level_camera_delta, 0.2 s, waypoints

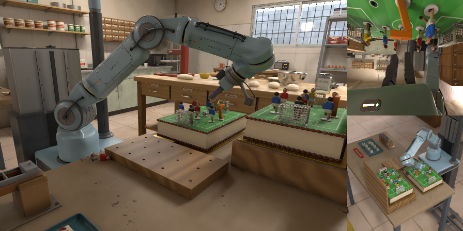R 138 136 757, -54 70 46, -46 21 -86, 15. Base. Camera 286, 0 27 96, 100 -1 0

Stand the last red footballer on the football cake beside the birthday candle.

R474493466515477483500 B500500500
